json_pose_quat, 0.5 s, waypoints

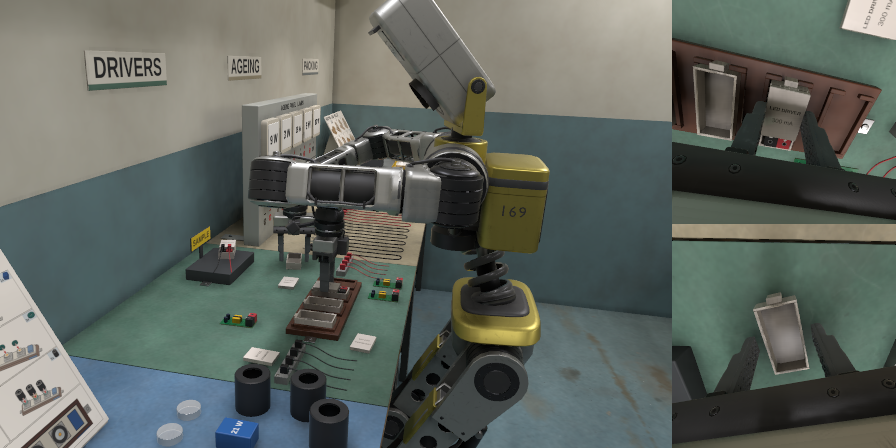R 448 -241 23, 0 0 -100, -97 -24 0, 58. L 309 -36 47, 1 0 -100, -1 -100 0, 39. Base. Camera 61 1097 545, 19 -94 -29, -98 -21 4
{"right": {"position": [0.448, -0.241, 0.023], "rotation": [0.002, 0.787, -0.616, 0.002], "gripper": 0.058}, "left": {"position": [0.309, -0.036, 0.047], "rotation": [0.001, -1.000, 0.003, -0.003], "gripper": 0.039}, "base": [0.000, 0.000, 0.000]}

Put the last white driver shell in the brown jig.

{"right": {"rotation": [0.003, 0.788, -0.616, 0.001], "gripper": 0.034}, "left": {"rotation": [0.001, -1.000, 0.003, -0.002], "gripper": 0.058}, "base": [0.000, 0.000, -0.001]}
